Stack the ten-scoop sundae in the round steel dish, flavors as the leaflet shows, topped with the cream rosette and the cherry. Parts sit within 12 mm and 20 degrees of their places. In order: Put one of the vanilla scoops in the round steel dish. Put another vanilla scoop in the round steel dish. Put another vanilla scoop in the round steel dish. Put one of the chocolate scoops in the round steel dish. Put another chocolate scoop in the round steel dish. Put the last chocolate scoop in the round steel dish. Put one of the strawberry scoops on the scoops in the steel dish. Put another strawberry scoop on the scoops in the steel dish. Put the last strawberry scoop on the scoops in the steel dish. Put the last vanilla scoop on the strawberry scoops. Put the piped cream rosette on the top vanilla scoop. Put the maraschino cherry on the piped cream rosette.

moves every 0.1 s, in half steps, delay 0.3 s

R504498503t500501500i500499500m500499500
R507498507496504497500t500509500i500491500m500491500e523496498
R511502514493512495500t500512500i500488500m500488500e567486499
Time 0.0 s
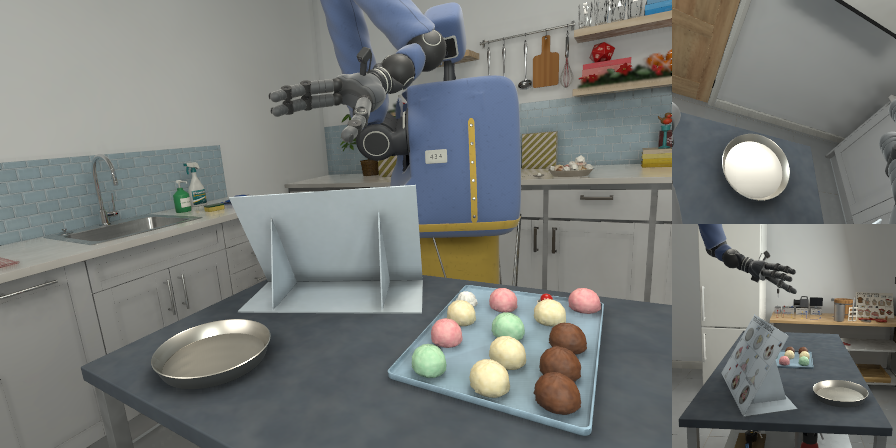C511 R491487443430532436429460557152t500408677i515590678m485590678e506371540

R521504527488522489500t500511499i500489499m500489499e593488492
R529510538481534484500t500508499i500490499m500490499e589496481
R531512549476542479500t500506500i500489500m500489500e576504476
R530516553474546475500t500506500i500495500m500495500e574504484
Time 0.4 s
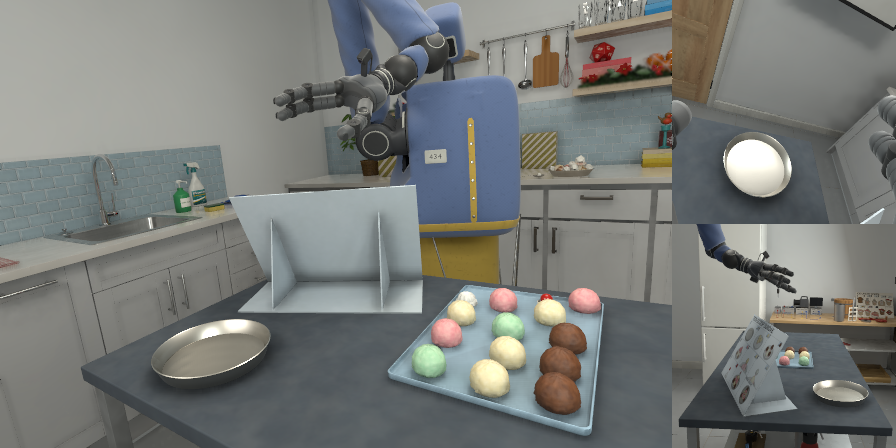C511 R492488445428532439431464563139t500419677i515580679m485580679e513370540

R532516555473548474500t500506500i500495500m500495500e596496501
R534514556473550474500t500499500i500499500m500499500e583498504
R538514554474550475500t500505502i500490501m500490501e543502500
R534514554474550475500t500501500i500498500m500498500e509502498
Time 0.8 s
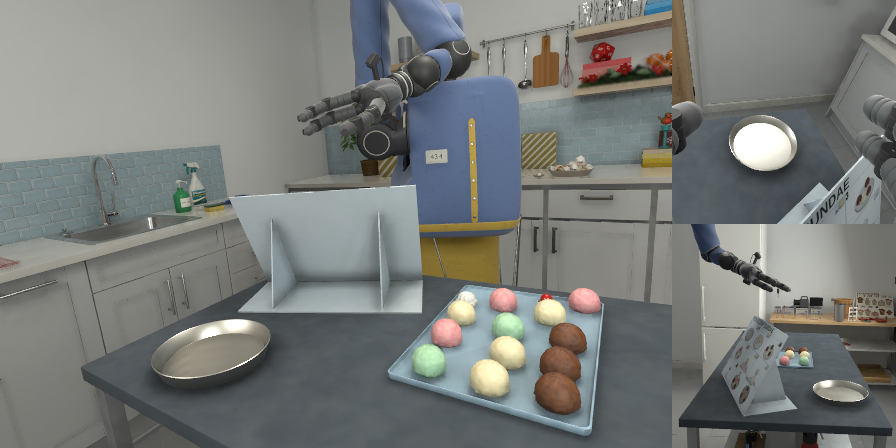C511 R498491455418535456449488585120t500427677i515569678m485569678e532369537

R530516553473550474500t500504500i500498500m500498500e494500499
R530516555473550474500t500516500i500491500m500491500e481498502
R532514555474548475500t500502500i500502500m500502500e468496506
R532512555474548475500t500498499e455494509
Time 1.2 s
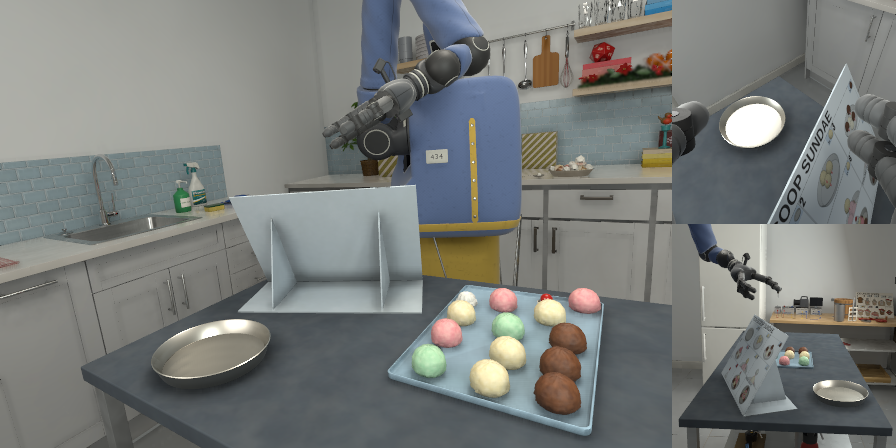C511 R504495467413544478482514597111t500430678i515564678m485564678e544369539

R532512555473550472500e444494513
R532514555473550472500
R530514555474548475500
R528514553476546475500
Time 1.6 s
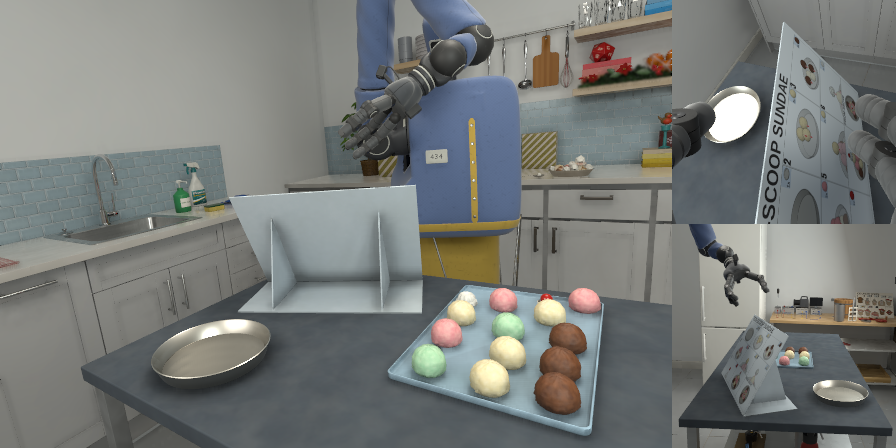C511 R510499479418558497520533592108t500434677i515565679m485565679e539368541

R524510543480538480500
R518508532485528485500e427506508
R513504519492518490500e440510496
R509500508
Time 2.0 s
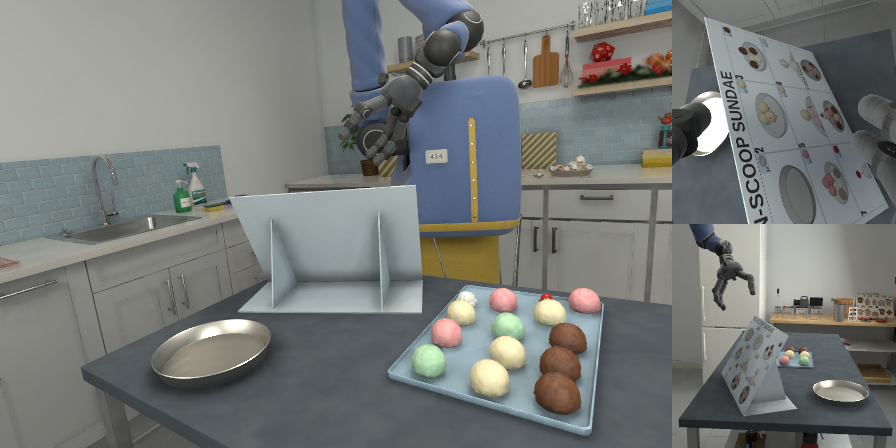C511 R516503491431572509554543572111t500432677i515566678m485566678e524366545

R505498503500502498500
hold
hold
hold
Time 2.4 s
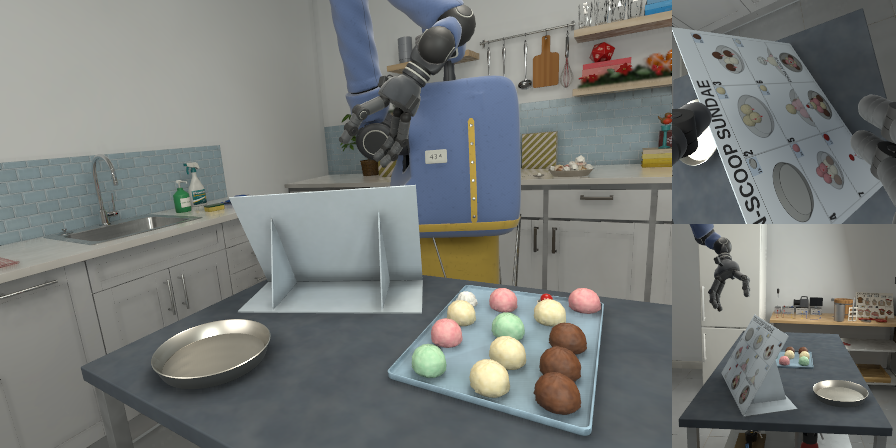C511 R518504494437576512564543563111t500432677i515566678m485566678e514368546

hold
R504496503
hold
hold
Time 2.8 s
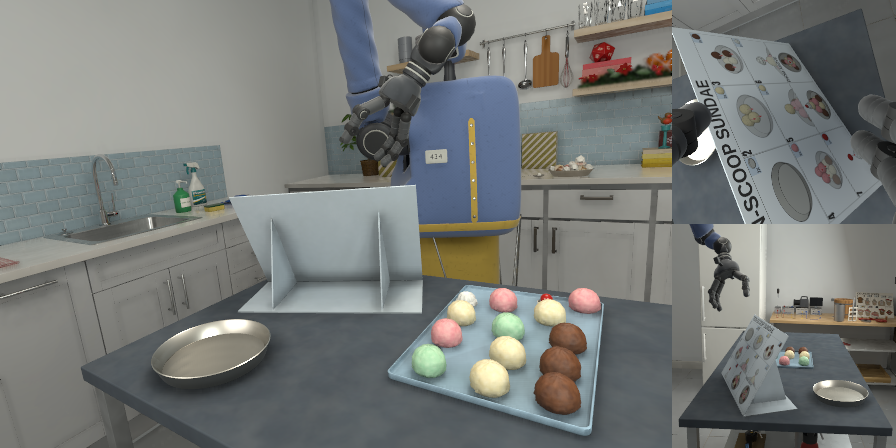C511 R518504494437577512564543564111t500432677i515566678m485566678e513367546

hold
R504498499t500502500
R515500487496500497500t500511500i500492500m500492500
R531502469493502493500t500513500i500489500m500489500
R547506448488502487500i500489500m500489500
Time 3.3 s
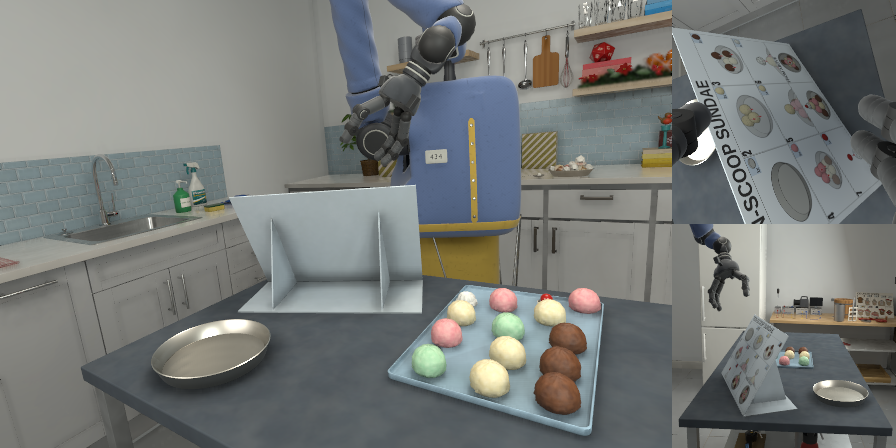C511 R518503494437577512564543564111t500432677i515566678m485566678e513367547

R557514430485504485500t500505500i500489500m500489500e485516462
R561522416481504482500t500503500i500489500m500489500e483522454
R565530407480504480500t500504500i500488500m500488500e474530444
R562538404478504477500t500506500i500490500m500490500e465538438
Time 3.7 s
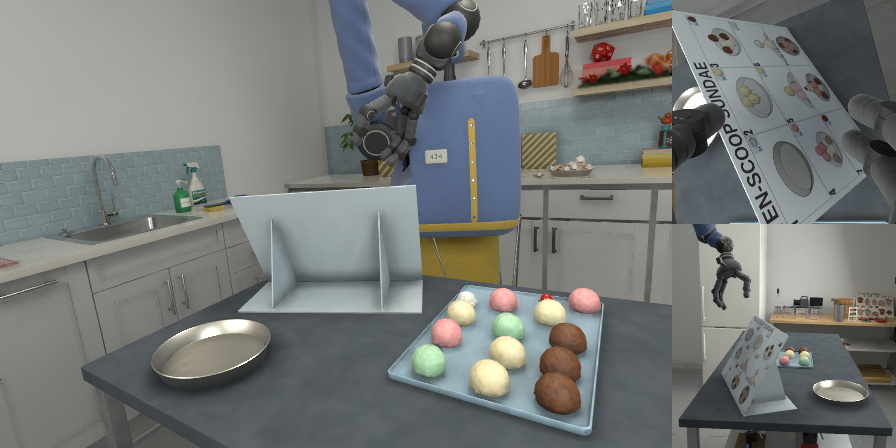C511 R522504490440579510566542562093t500443677i515558678m485558678e512369543

R554546403478506477500t500511500i500495500m500495500e460542433
R544554403480506476500t500503500i500497500m500497500e454548432
R537562403480504476500t500513498i500489498m500489498e449554431
R529568406480504476500t500501500i500499500m500499500e444560432
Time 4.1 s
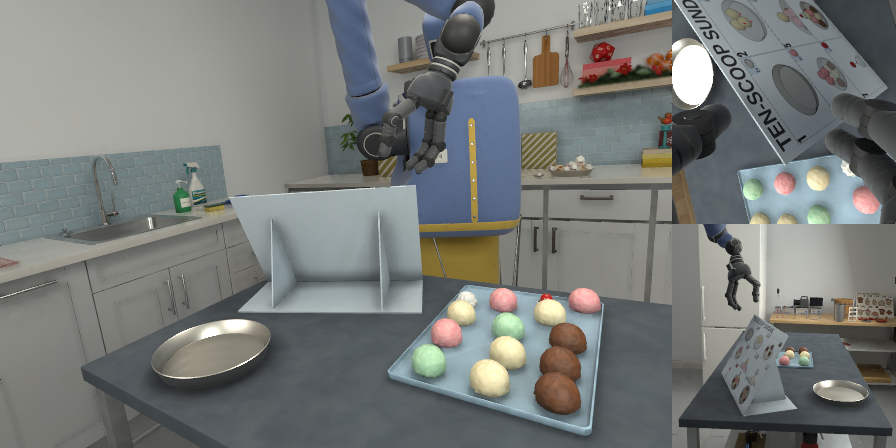C511 R537511468453588500575540553072t500449677i515544678m485544678e509375531

R523572407481506474500t500514498i500491498m500491498e440564433
R518578410481506474500t500499501i500504501m500504501e435570436
R514580409481506474500e435576438
R514578409483506474500i500505501m500505501e436580440
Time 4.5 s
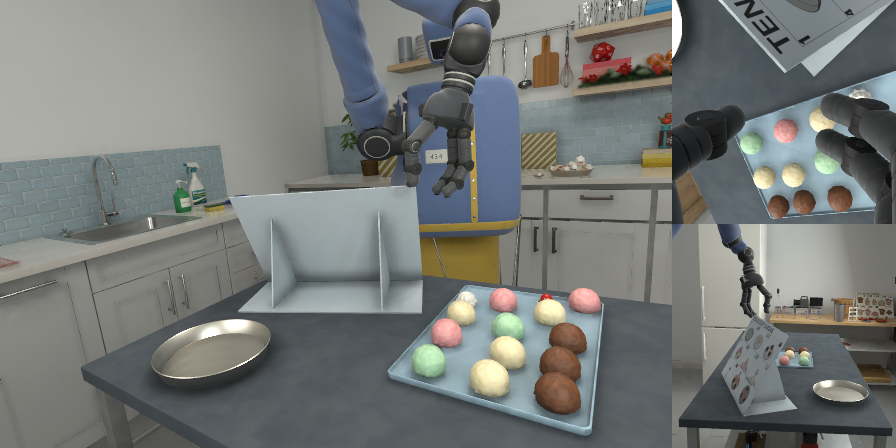C511 R545525447468594490583533545054t500459676i515536677m485536677e502385516

R516576407483506474500e440582443
R521572406483508474500e446586444
R527566405483508474500e452586446
R532560409485506475500e461584449
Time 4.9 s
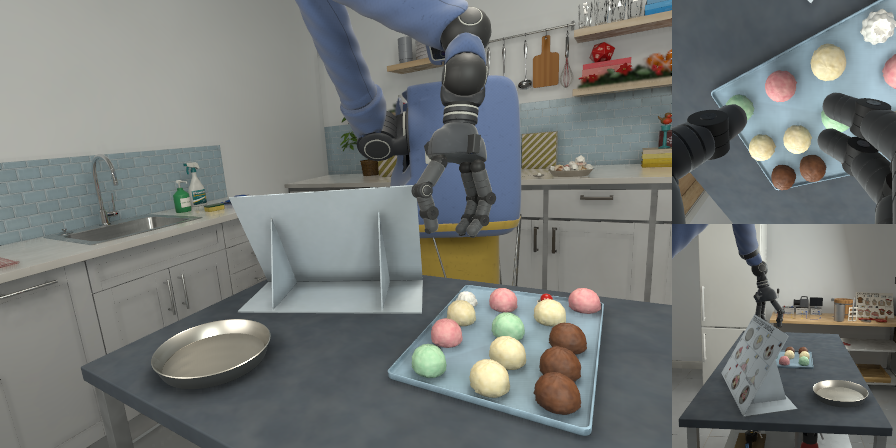C511 R549542427484597481590522537057t500459677i515539678m485539678e491400503

R534554419486504477500e468578455
R530544443489504482500e472566466
R521534467493504486500e476550477
R511518488
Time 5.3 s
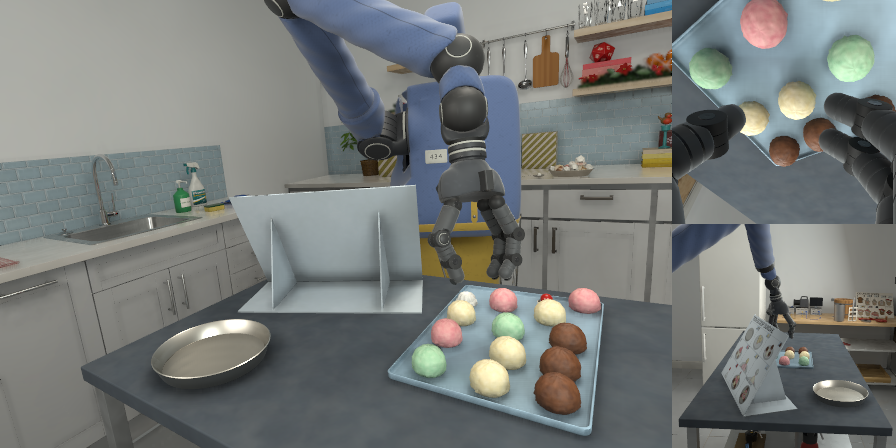C511 R555556406500596473595508530058t500459677i515540678m485540678e484417491

R504506499496500497500
R502498502
hold
R502502500
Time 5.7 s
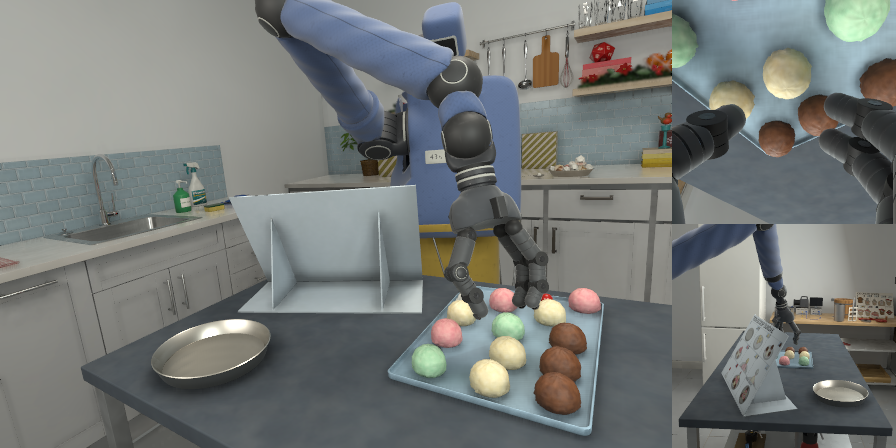C511 R559564398509594468596501527058t500459677i515540678m485540678e481426486

R506522499e485536485
R507542495e477564473
R505554495
R505550497
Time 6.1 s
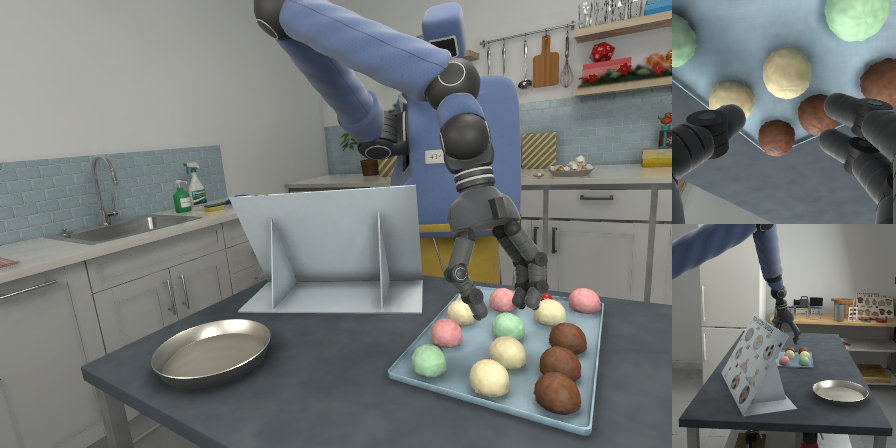C511 R559565398509594468596500528058t500459677i515540678m485540678e480427486

R504542501
R504534503
R502522502
R502514502
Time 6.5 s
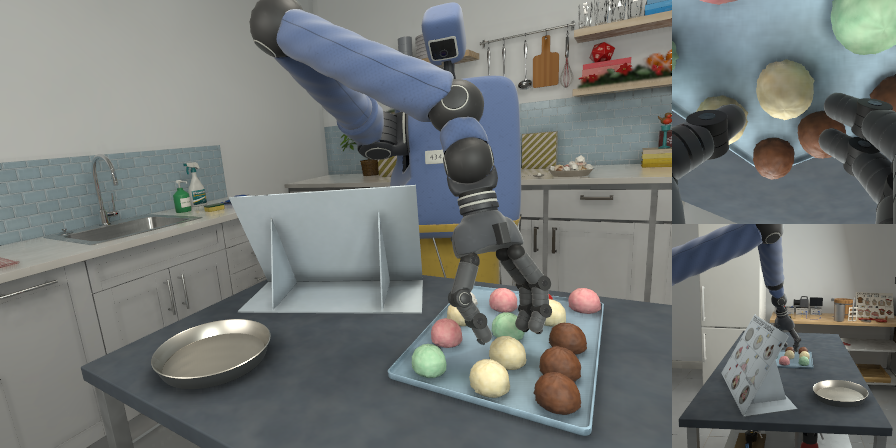C511 R560575396509594468596500528059t500459677i515540678m485540678e478437480

R502506502
hold
hold
hold
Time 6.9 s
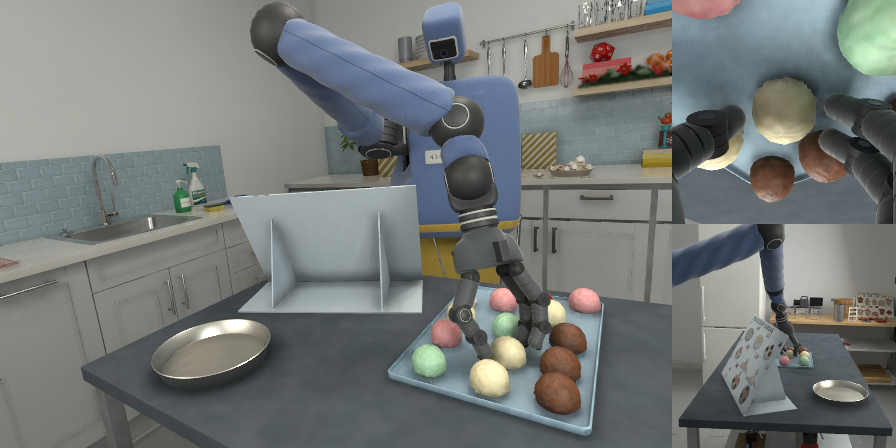C511 R560581397509594468596500528059t500459677i515540678m485540678e477442478

hold
R502498500
R502502500
R502504500
R502506500
R502506500
R502506502e489520496
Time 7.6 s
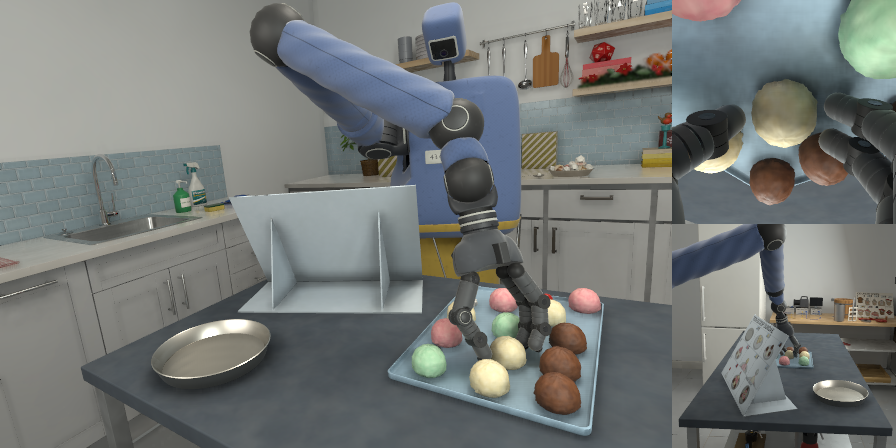C511 R560581397509594467596500528059t500459677i515540678m485540678e477442478

R502498502e498506498
hold
hold
hold
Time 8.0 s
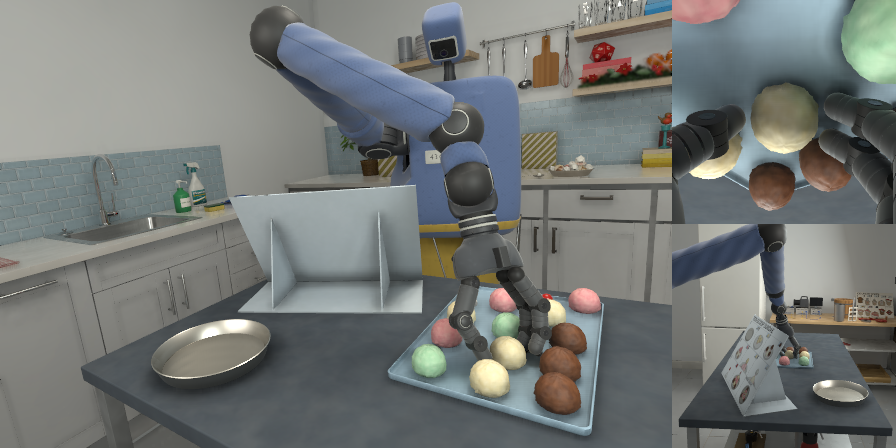C511 R560583396509594467596500528058t500459677i515540678m485540678e477444478

Ri500501500
hold
Rt500502500i500499500m500498500
Rt500510500i500490500m500490500
R502496502498500500500t500512500i500488500m500488500
Rt500507500i500493500m500494500
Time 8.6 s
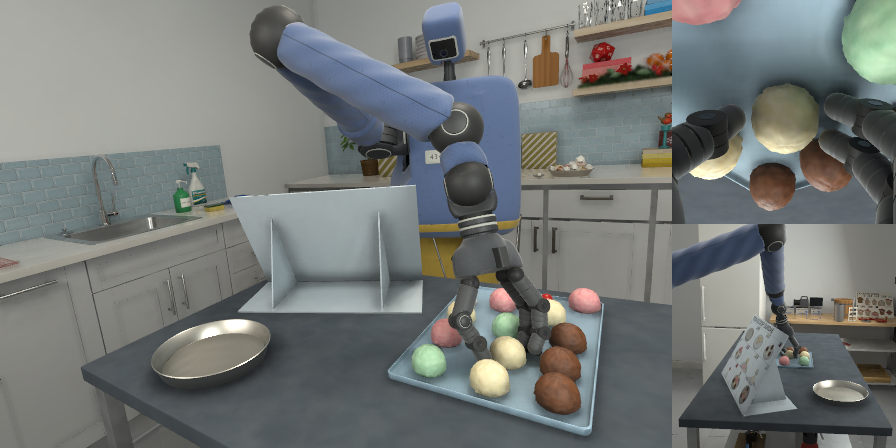C511 R560583396509594468596500528058t500459677i515540678m485540678e477443478

Rt500502499i500499499m500498499
Rt500505498i500497499m500497499
Rt500508497i500495498m500495498
R502496502t500507498i500495499
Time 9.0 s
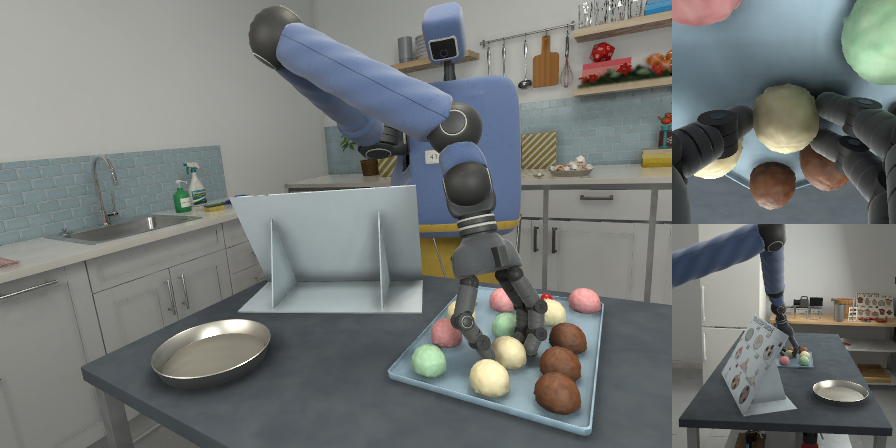C511 R560583397510594467596500528044t500466677i515533678m485532679e477443478

Rt500508499i500493499m500493499
R498486502
R491470502
R470454506t500507498m500494498
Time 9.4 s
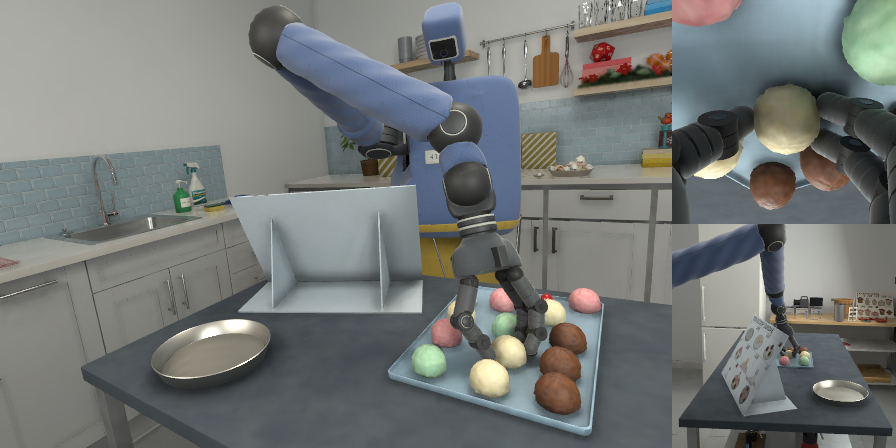C511 R560583397510594467596500528042t500467676i515533678m485532678e477443478

R445446511
R423448517500502498500e440474553
R411454519500508498500e430488555
R405462518502512500500e414518552
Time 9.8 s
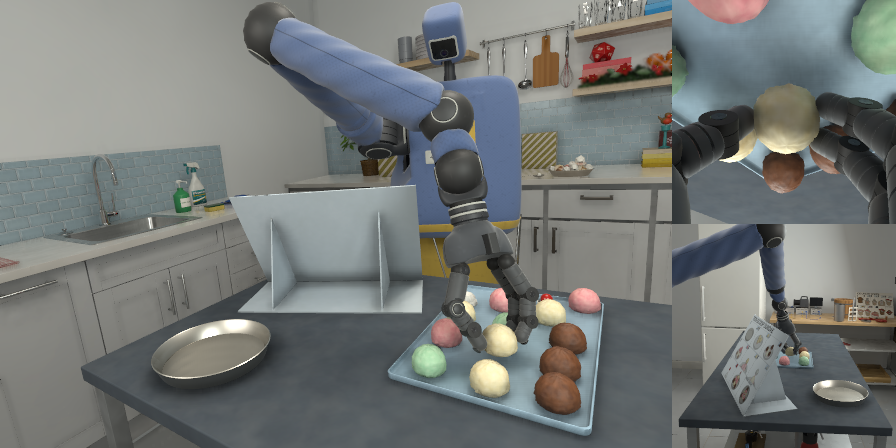C511 R555576397509594467596500528042t500467677i515533678m485532678e473440481

R403468517502514502500
R401474517502516502500
R403470517500516502500
R402472519500516500500e444498558
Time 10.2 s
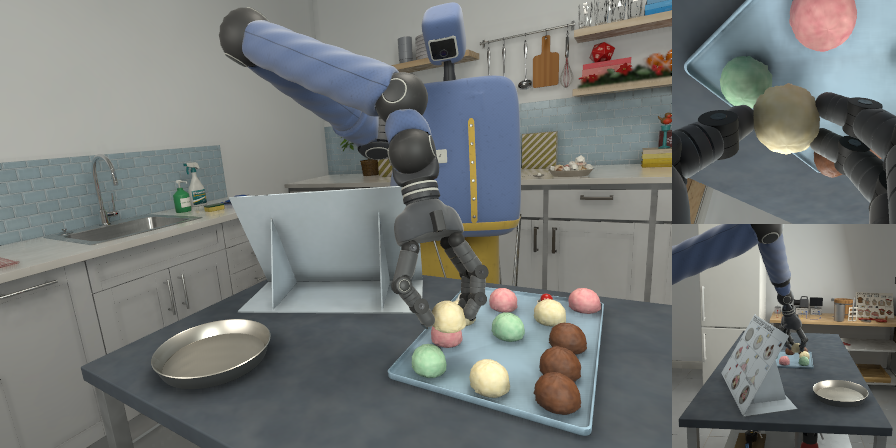C511 R535567401508594466598499522042t500467677i515532678m485532678e458437493

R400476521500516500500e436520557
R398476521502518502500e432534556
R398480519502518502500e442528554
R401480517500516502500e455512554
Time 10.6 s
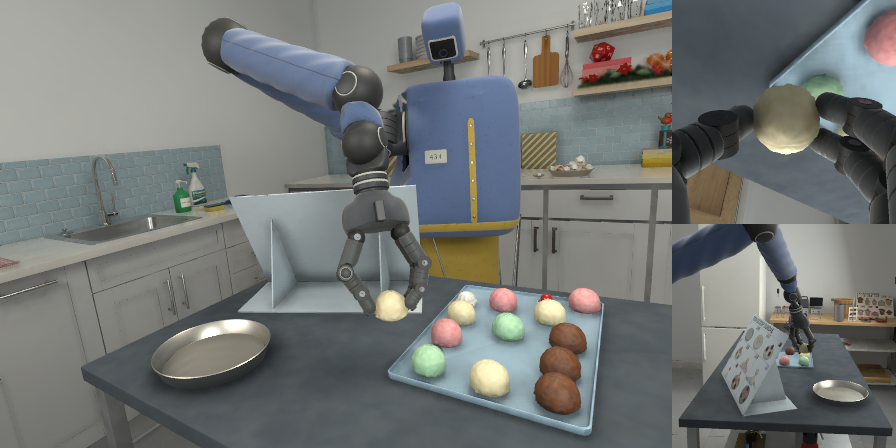C511 R513562404505594465599499510042t500467677i515532678m485532678e444438506

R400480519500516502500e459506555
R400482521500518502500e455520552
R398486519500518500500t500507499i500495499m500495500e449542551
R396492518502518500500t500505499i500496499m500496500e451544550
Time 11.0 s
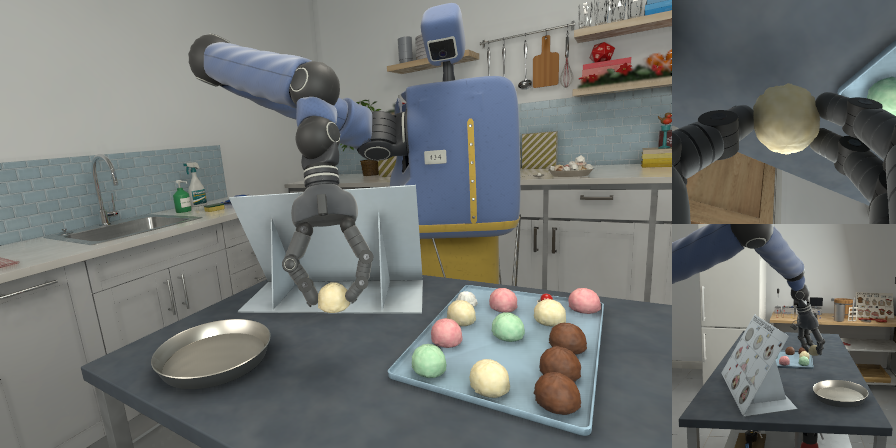C511 R491558408500594465600499498042t500467676i515532678m485531678e431442518

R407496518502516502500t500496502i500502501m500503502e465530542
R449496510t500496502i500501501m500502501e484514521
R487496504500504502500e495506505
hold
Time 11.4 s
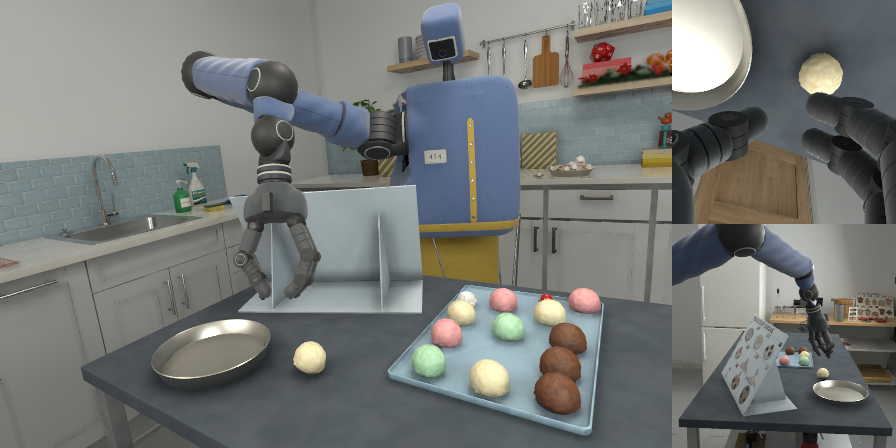C511 R469556412496594466599499485026t500477675i515525677m485524677e420448530

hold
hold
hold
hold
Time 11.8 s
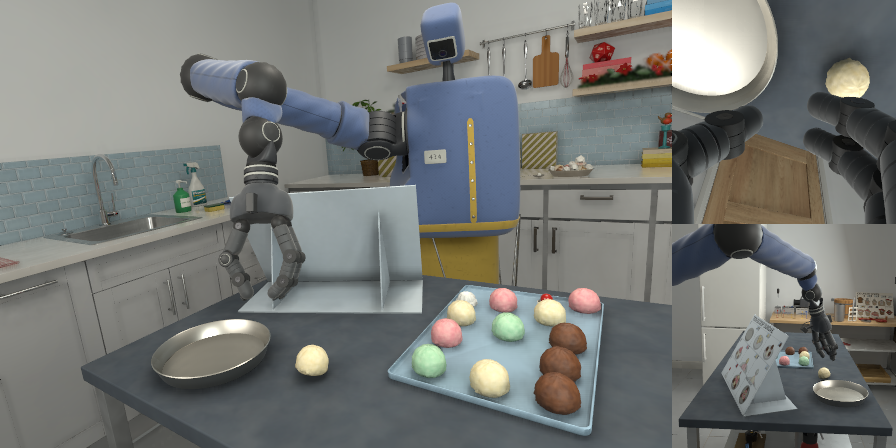C511 R464556412494594466598499482032t500472677i515527678m485527678e418449533

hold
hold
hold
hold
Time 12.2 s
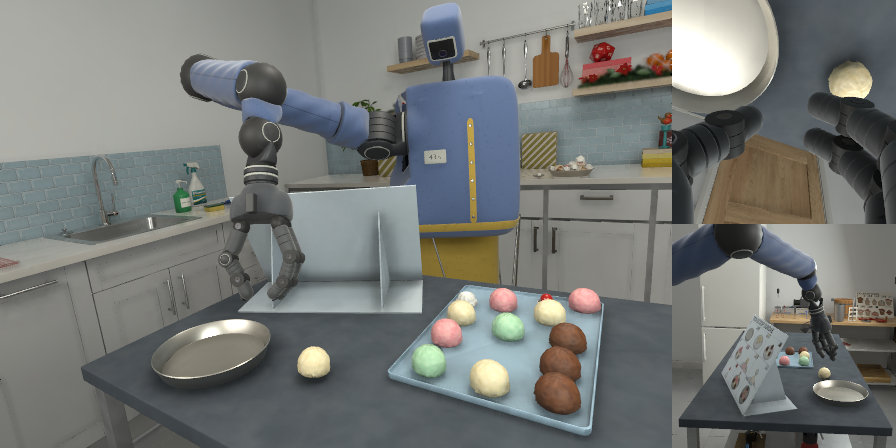C511 R464556412494594466598500482032t500472677i515527678m485527678e418449533

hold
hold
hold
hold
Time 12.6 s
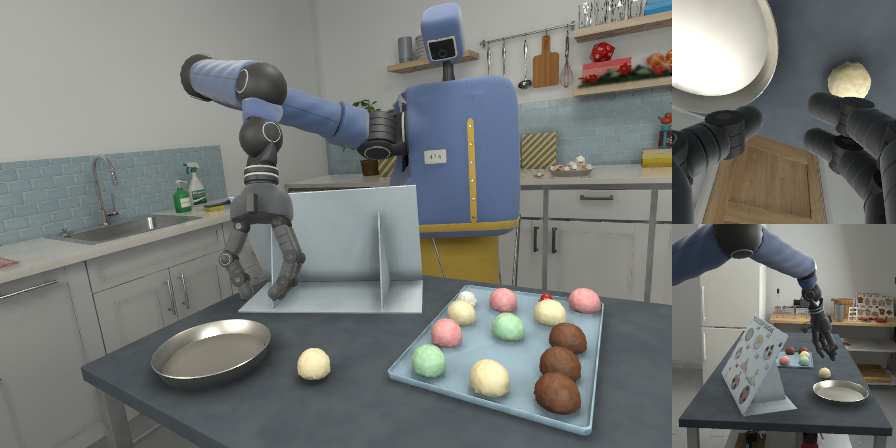C511 R464556412494594466598500482032t500472677i515527678m485527678e418449533

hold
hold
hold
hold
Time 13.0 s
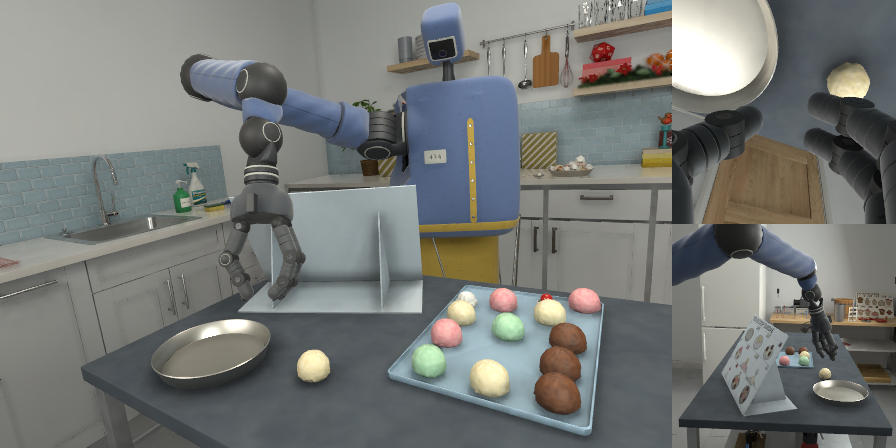C511 R464556412494594466598500482032t500472677i515527678m485527678e418449533

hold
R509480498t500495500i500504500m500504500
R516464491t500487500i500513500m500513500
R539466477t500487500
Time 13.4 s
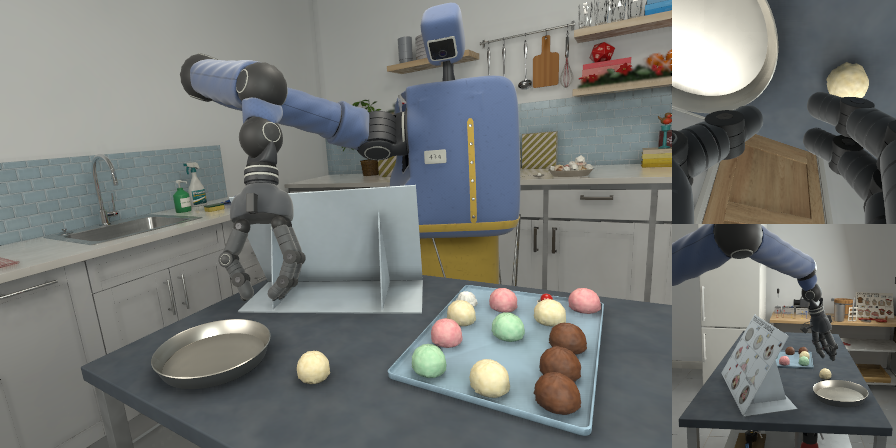C511 R464556412494594466598500482032t500472677i515527678m485527678e418449533

R558482463e532486451
R568516456500498500500e540496434
R565548458
R553576468500498500500
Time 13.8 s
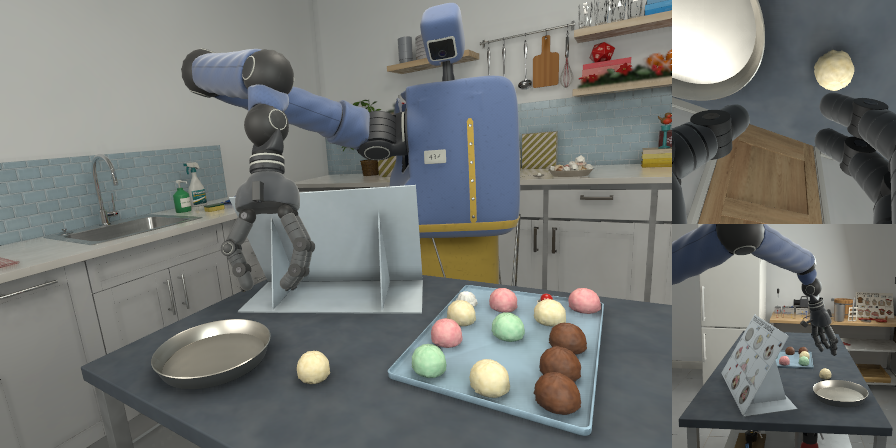C511 R470551409495594466598499483055t500460677i515538678m485538678e421447531

R537584479
R520572490498498500500
R511552498e502530482
R506526501
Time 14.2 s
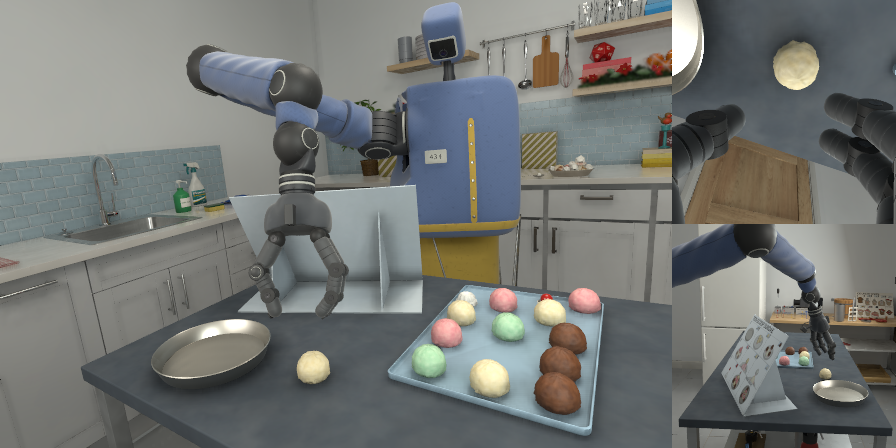C511 R482563400495594467599500484059t500458677i515540678m485540678e429448517

hold
hold
hold
R502516502
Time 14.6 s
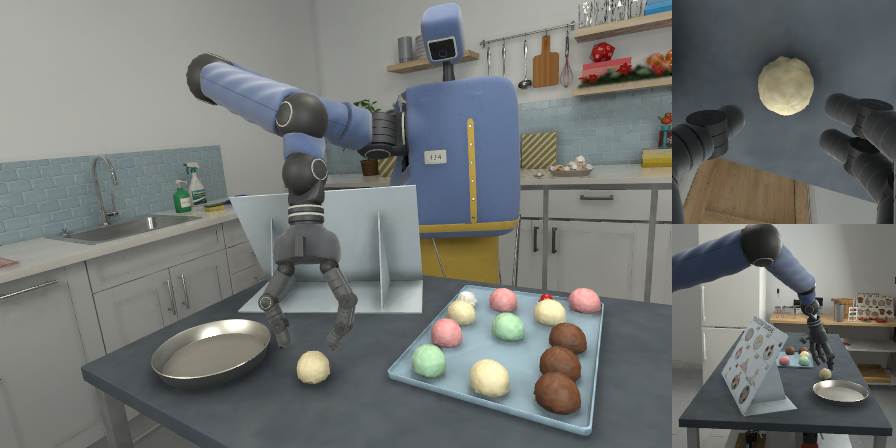C511 R484573399495594466599500484059t500458677i515540678m485540678e430454512

R502534502
R502538502
R502530500
R502520502
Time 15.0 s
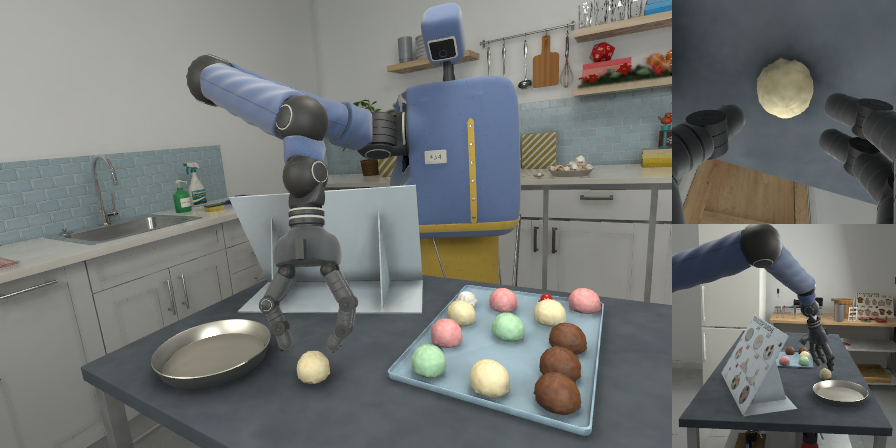C511 R484575400495594466599500485059t500458677i515540678m485540678e430455512

R502512502
R502504502
hold
hold
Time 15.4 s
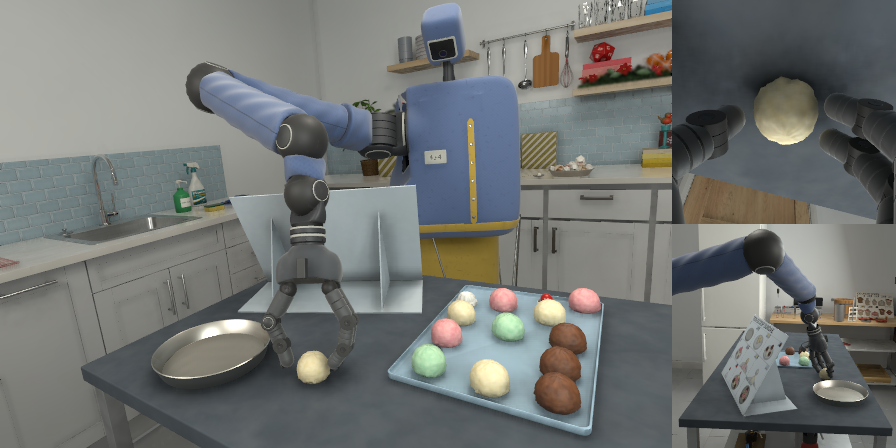C511 R483582399495594466599500485059t500458677i515540678m485540678e429459510

R504496501
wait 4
R504494501
hold
hold
R502498502
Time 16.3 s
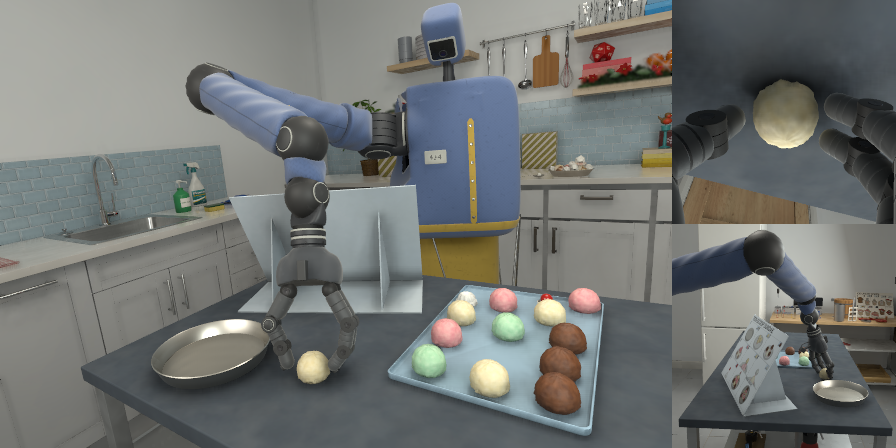C511 R484582399495594466599500485059t500458677i515540678m485540678e429460510

Rt500509500i500492500m500492500
R502502500t500512500i500488500m500488500
R502502500500500502500t500512500i500488500m500488500
R502502500t500502499i500499500m500498500
R502502502t500504498i500498499m500499499
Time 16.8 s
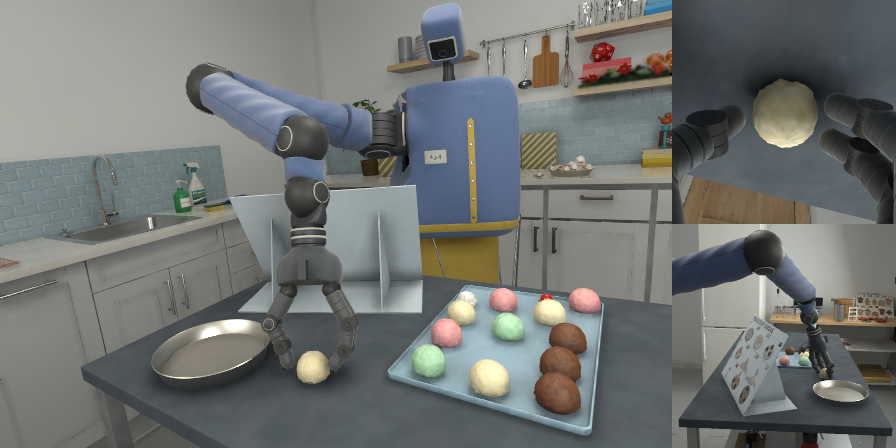C511 R484582399495594466599500485056t500460677i515538678m485538678e429460510

Rt500507497i500496498m500498498
Rm500497499
Rt500507499i500494499m500495499
R502490502e502496498
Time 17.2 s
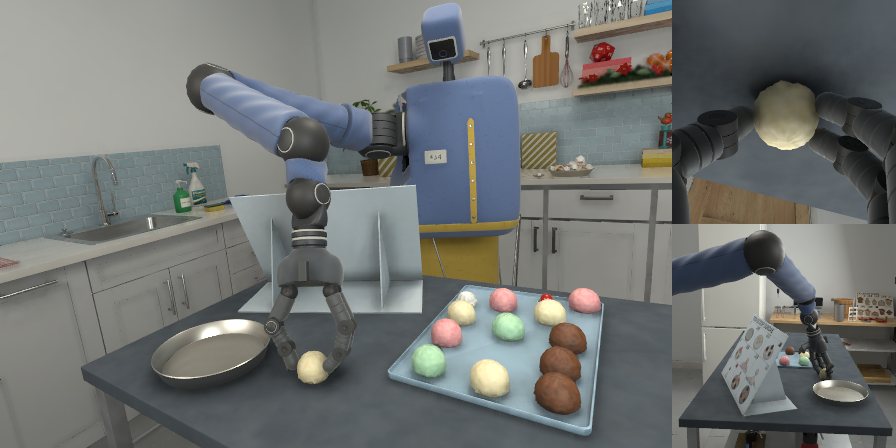C511 R484583399494594466599500485042t500467676i515532678m485531678e429460509

R499476504e499488506
R486456507i500493499e492482519
R464440515500502500500e480480537
R442434523500504500500e474478550
